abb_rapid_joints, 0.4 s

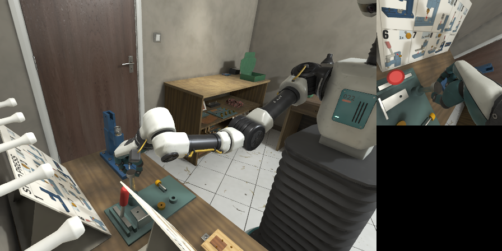R joints 60 3 47 -32 -84 45, 667 -356 144, -13 -10 -99, 61 -79 0, 14, tips 15 26 124, 15 67 125, 7 44 68, -10 40 61, -21 39 55. Torso joints 292. Base. Camera 845 147 559, -56 -71 -42, -80 60 7
MoveAbsJ [60.5,2.9,46.8,-31.8,-84.3,44.9], vmax, fine, tool0;
g_MoveTo 14.5;
Set_thumb [15.1,26.1,123.9];
Set_index [15.4,67.3,125.1];
Set_middle [6.7,44.0,67.8];
Set_ring [-9.6,39.8,60.5];
Set_little [-20.6,39.3,54.8];
Set_torso [292.1];
Set_base [0.0,0.0,0.0];

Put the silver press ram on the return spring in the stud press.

MoveAbsJ [64.3,5.2,51.4,-29.3,-89.8,37.9], vmax, fine, tool0;
g_MoveTo 0.6;
Set_thumb [16.1,41.4,119.9];
Set_index [17.3,52.4,121.1];
Set_middle [6.8,44.0,63.4];
Set_ring [-9.6,40.8,57.5];
Set_little [-21.0,40.3,51.7];
Set_base [0.0,0.1,0.0];
